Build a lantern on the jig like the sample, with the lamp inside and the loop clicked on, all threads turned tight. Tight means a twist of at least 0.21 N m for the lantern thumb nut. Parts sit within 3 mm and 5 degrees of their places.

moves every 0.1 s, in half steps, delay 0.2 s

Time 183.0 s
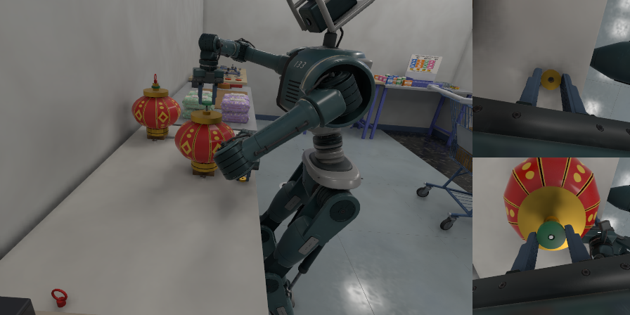C525 R478567519499600500597501524041e507520589 L520638504501594534600501495029e506574412

hold
R500516500
R500530500
R501534502
R500528500
R500518500
hold
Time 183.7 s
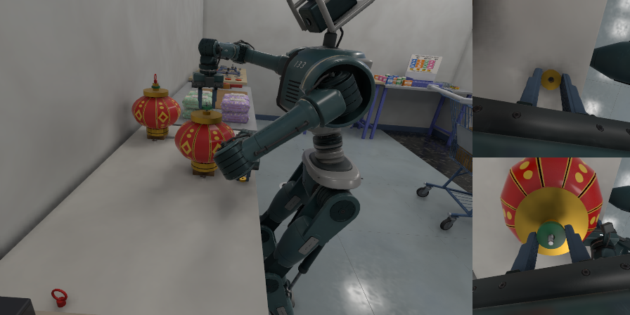C525 R478572519499600500597501524041e507523589 L520638504501594534600500495029e506574412

hold
R500502500500500500519
hold
hold
hold
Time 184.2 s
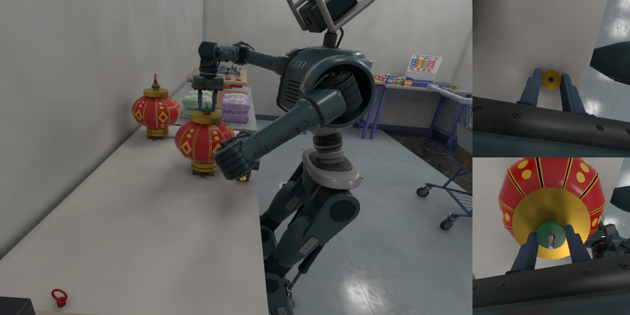C525 R478574519499600500597501524049e507524589 L520638504501594534600500495029e506574412

hold
hold
R501488502 L500486500
R501466502 L502462499
R501450506500498500500 L503440498500502500500
R503450517499492503500 L507428496501508502500
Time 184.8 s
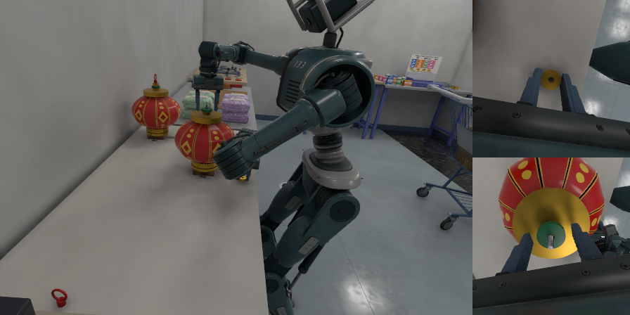C525 R478571520499600500597501524060e507522589 L520635504501594534600500495029e505573412

R503460533500488504500 L510426497501512502500e477458499
R506476547501484506500 L510434494499516503500
R508488562502476508500 L508432493499518503500
R510492579502470512500 L500418491499520503500
R510492579502470512500 L493416492498518501500
